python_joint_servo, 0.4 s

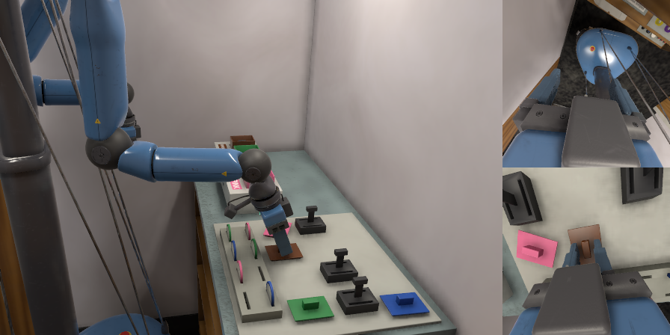R joints 30 -10 102 5 -73 -16, 408 -383 35, 33 -9 -94, -25 -97 0, 30. L joints -4 -45 130 0 -85 4, 165 210 64, 0 0 -100, 0 -100 0, 94. Torso joints 830. Base. Camera -62 -1143 617, 41 82 -40, 90 -44 2
right.servo_j([0.528, -0.170, 1.775, 0.095, -1.267, -0.287])
right.gripper.move(0.030)
left.servo_j([-0.072, -0.780, 2.270, 0.000, -1.488, 0.073])
left.gripper.move(0.094)
torso.move(0.830)
base.move(0.000, 0.000, 0.000)

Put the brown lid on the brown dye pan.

right.servo_j([0.528, -0.170, 1.779, 0.095, -1.270, -0.287])
right.gripper.move(0.000)
